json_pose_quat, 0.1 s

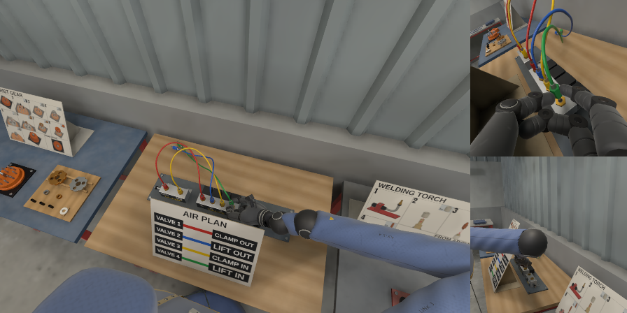R 536 13 110, 21 76 -61, 81 -49 -33, 0, tips 0 0 169, 15 28 178, -15 -24 120. Base. Camera 195 -134 1063, 52 19 -84, 33 -94 -1
{"arm": {"position": [0.536, 0.013, 0.110], "rotation": [0.337, -0.813, -0.379, -0.285], "gripper": 0.000, "thumb": [0.000, 0.000, 0.169], "index": [0.015, 0.028, 0.178], "middle": [-0.015, -0.024, 0.120]}, "base": [0.000, 0.000, 0.000]}

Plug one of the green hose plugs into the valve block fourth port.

{"arm": {"position": [0.536, 0.013, 0.101], "rotation": [0.331, -0.812, -0.390, -0.282], "thumb": [0.000, 0.017, 0.156], "index": [0.015, 0.003, 0.170], "middle": [-0.015, -0.025, 0.119]}}
